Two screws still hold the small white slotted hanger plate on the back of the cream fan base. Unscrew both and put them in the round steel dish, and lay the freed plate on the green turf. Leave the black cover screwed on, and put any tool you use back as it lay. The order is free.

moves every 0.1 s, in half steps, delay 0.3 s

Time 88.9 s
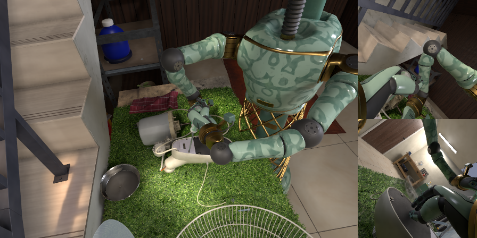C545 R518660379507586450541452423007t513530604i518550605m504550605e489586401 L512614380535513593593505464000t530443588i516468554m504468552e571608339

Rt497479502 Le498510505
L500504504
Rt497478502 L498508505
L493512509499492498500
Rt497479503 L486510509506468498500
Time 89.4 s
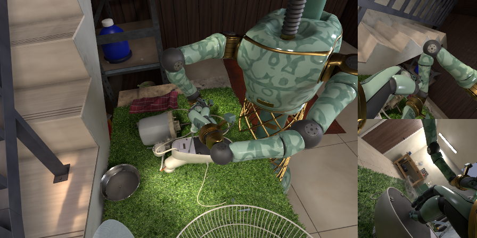C545 R518660379507586450541452423007t513530603i518550605m504550605e489586401 L512614380535513593593505464000t530443588i516468554m504468552e571609339

L478508510510446498500
R496514500t498480503 L472510511515428499500e578552470
L465508505518416497500e571552484
Rt499480503 L465504498521418498500
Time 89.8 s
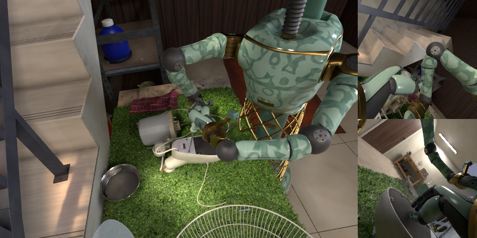C545 R519660379506586450542452423008t512530604i518550605m504550605e489586401 L509614382514511598599507485000t530443588i516468554m505468551e579613334

L469502497522426502500
Rt500480503 L473502491522428502500
L473504487522422500500e463492516
L476506481522414500500
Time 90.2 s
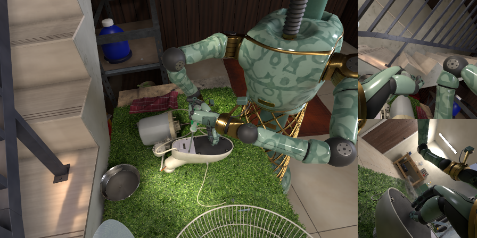C545 R519660379506586450542452423007t512531604i518550605m504550605e489586401 L500612382456500590589507544000t530443588i516468554m505468551e588615329

Rt499479503 L474508478521406498500
L478508472522398500500
L489510470522406500500
R495514498 L493512475519426499500
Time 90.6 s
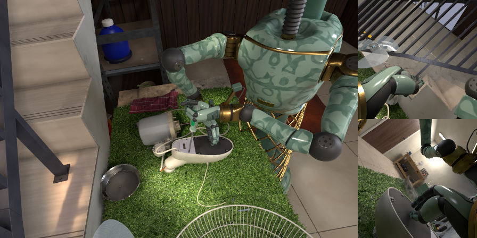C545 R519660379506586450542452423007t512531604i518550605m504550605e489586401 L493610376411489545545499589000t530443588i516468554m505468551e577618338

Rt500478502 L501508485513452501500e470512567
L504504494e491512533
L504502505501510502500e510510494
Rt499477503 L503502518494538500500
